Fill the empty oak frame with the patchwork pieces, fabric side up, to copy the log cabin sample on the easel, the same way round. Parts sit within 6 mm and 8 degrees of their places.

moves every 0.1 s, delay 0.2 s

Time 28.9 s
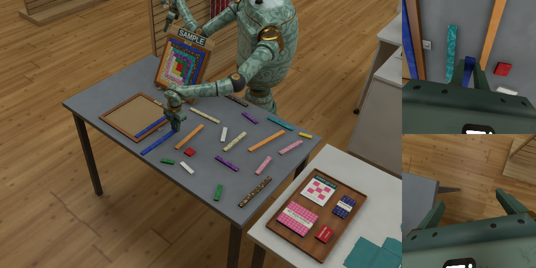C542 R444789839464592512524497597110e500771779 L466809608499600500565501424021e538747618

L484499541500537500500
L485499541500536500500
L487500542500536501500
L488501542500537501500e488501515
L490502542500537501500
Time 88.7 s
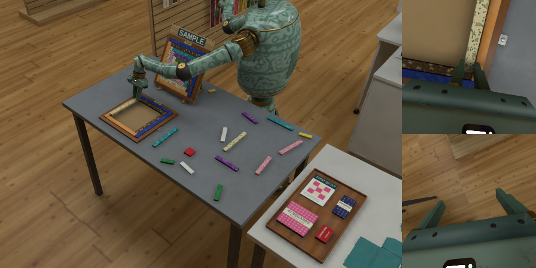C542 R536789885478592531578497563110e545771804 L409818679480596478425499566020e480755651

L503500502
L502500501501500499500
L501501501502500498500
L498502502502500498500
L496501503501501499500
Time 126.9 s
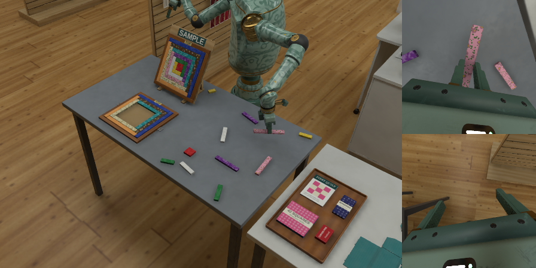C542 R447789891465592516536497593110e495771824 L575803597514599499492500400020e611715644

L444500514502533506500e484512489
L445500515503532505500e480512488
L449500513503529504500e478511488
L455500512503525504500e478511489
L467499509502516503500
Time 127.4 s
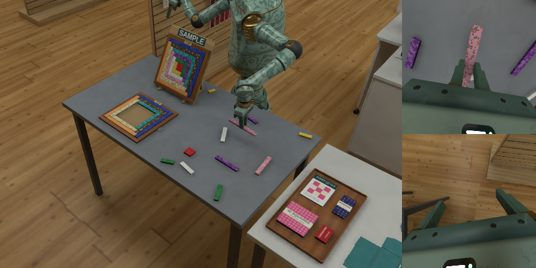C542 R447789891465592516536497593110e495771824 L548803604503600497440500420020e603720640

L480499505501507501500
L491499502
L497500501
hold
hold
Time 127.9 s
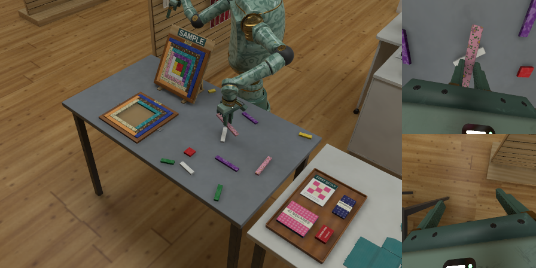C542 R447789891465592516536497593110e495771824 L532803608500600500421500438020e595723636

hold
B499503495
B496509487
B493516477
B491522468
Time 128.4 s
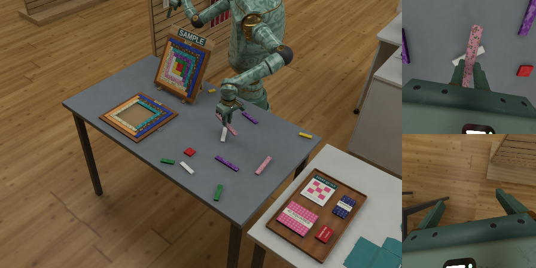C542 R449790891466592516537497593110e496771824 L530803608500600500421500439020e594723635

B490528460
B488533453
B486537448
B485539445
B485541442
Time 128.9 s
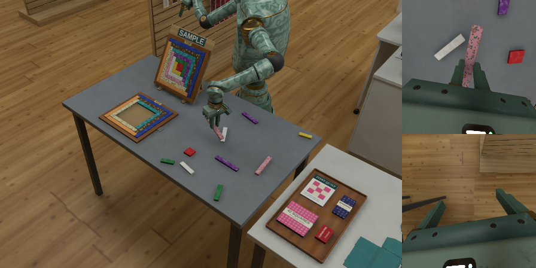C542 R474790895468592521550497587110e509771822 L513803603500600500413500451020e582723621

B485541442
B485540443
B486538446
B487535450
B489531456
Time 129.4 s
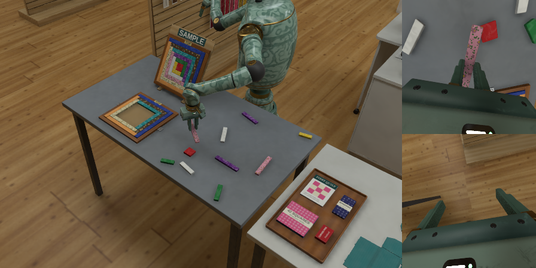C542 R512789893474592528568497574110e530771814 L487803599500600500404500471020e558723603

B490526464
B492519472
B495513481
B497507491
hold
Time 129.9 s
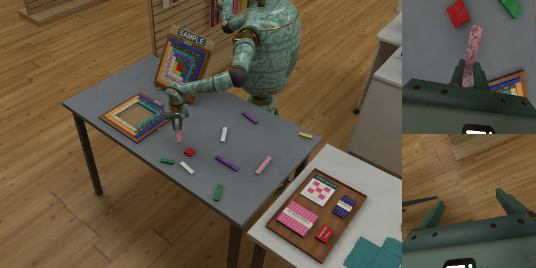C542 R536789887478592531577497563110e544771806 L470803600500600501401500485020e539723593

hold
L496499505
L488500511500501500500
L477500520499505500500
L468500528497510500500
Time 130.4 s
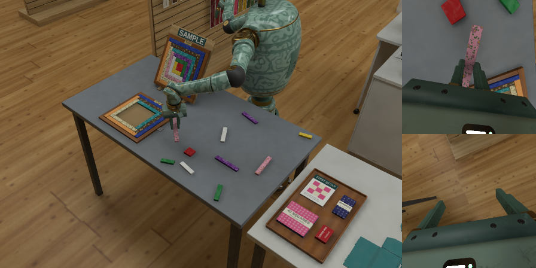C542 R537789887478592531578497563110e546771805 L467803601500600500401500486020e536723592

L461499534496513500500
L458499538496516500500
L456499539496517501500
L455500540496517502500
L455500540495517502500
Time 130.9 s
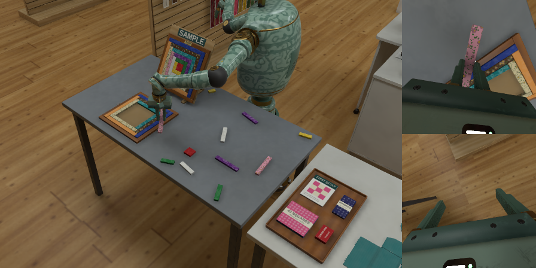C542 R537789887478592531578497563110e545771805 L445803621499600494401500512020e512729601

L456500540495517502500e459509535
L456502540496517502500
L455504539496518503500
L455507539496518503500
L456510538496517504500
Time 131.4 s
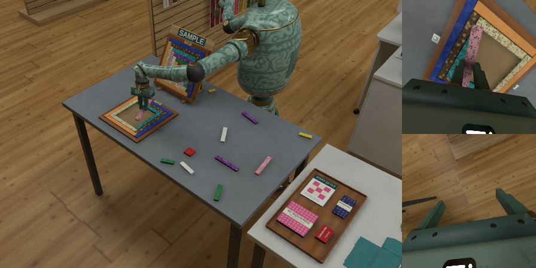C542 R537789887478592531578497563110e546771805 L423804641495599488408500540020e493734617

L461513534496516504500
L467516529497514504500
L478515519498508503500
L489513508499503502500
L496507501
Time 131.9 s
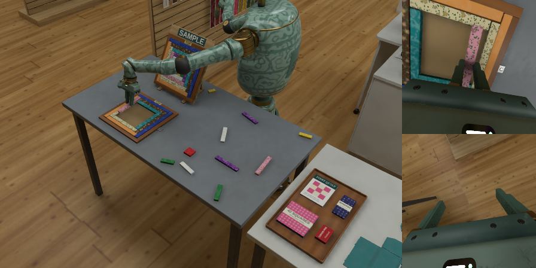C542 R537789887478592531578497563110e546771805 L402811660487598485424500565020e478742645

L499502499
hold
hold
L500506499
L499512498
L499511499
